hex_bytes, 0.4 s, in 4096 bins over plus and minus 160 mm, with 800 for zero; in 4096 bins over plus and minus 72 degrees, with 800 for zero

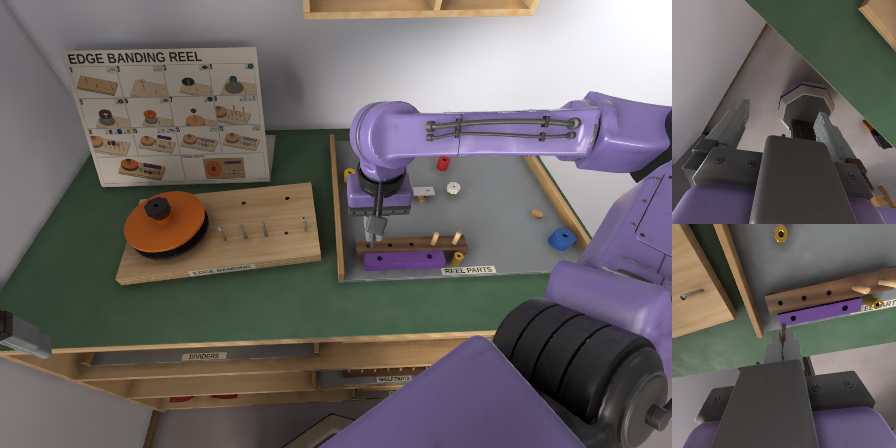R 68 460 341, 2 100 0, 100 -2 3, 7. L -433 430 104, 0 100 0, 85 0 52, 94. Base. Head -31 52. Camera 1381, 0 79 61, 100 0 0

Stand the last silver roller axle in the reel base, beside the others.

9273BD81A800800800FFF800800800800800800000800800800800800
